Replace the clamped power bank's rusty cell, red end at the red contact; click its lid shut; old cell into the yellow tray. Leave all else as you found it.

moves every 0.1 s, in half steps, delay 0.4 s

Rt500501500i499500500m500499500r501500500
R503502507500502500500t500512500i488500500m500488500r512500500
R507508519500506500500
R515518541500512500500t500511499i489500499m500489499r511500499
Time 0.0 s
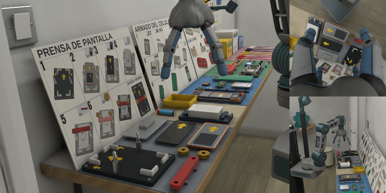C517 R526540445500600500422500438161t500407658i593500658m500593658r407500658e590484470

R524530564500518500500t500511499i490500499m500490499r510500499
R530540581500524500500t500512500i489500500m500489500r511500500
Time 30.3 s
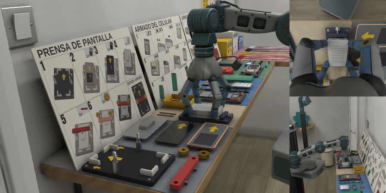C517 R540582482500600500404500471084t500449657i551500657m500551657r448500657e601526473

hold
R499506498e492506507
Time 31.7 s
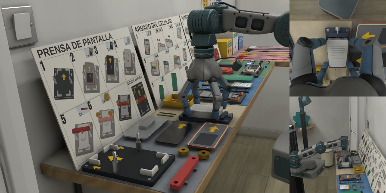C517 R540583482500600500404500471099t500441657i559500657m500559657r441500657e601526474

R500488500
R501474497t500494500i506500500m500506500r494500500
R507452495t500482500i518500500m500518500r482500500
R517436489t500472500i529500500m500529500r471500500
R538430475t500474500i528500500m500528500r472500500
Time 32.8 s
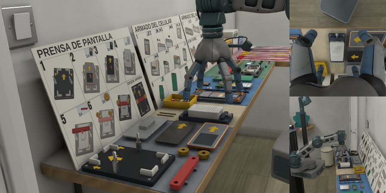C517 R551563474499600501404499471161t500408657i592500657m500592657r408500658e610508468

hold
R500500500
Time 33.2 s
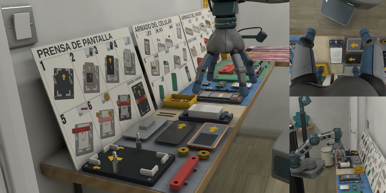C517 R553562473500600500404500471161t500406657i594500657m500594658r406500657e611506468

hold
hold
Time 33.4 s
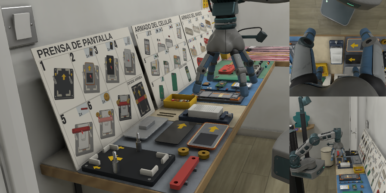C517 R553562473500600500404500471161t500406658i594500657m500594658r406500657e611506468

hold
hold
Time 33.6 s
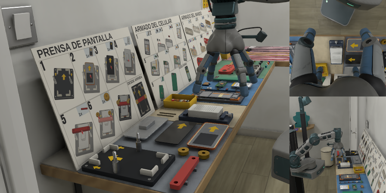C517 R553562473500600500404500471161t500406658i594500657m500594658r406500657e611506468

hold
hold
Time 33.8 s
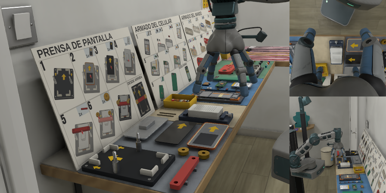C517 R553562473500600500404500471161t500406657i594500657m500594658r406500657e611506468

hold
hold
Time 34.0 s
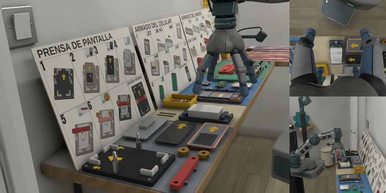C517 R553562473500600500404500471161t500406658i594500657m500593658r406500657e611506468

hold
hold
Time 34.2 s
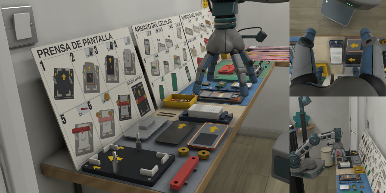C517 R553562473500600500404500471161t500406658i594500657m500594658r406500657e611506468

done
